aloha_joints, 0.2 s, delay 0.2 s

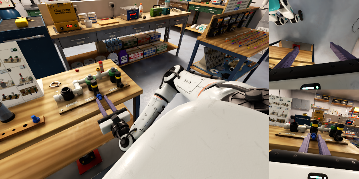R joints 58 47 -115 115 -40 -101 -60, 512 -276 48, 96 -29 0, -29 -96 0, 29. L joints 2 123 19 95 126 -104 15, 345 440 338, 0 0 -100, 0 100 0, 128. Torso joints 373. Base. Head -50 42. Camera 124 -64 489, 48 -57 -67, -77 -64 0
[0.032, 2.139, 0.329, 1.664, 2.193, -1.824, 0.264, 1.00, 1.006, 0.818, -2.009, 2.010, -0.695, -1.770, -1.045, 0.23, 0.373, 0.000, 0.000, 0.000, -0.874, 0.731]

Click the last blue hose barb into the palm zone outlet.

[0.032, 2.138, 0.328, 1.666, 2.192, -1.823, 0.264, 1.00, 1.085, 0.902, -1.949, 2.267, -0.636, -1.836, -1.225, 0.23, 0.374, 0.000, 0.000, 0.000, -0.872, 0.732]
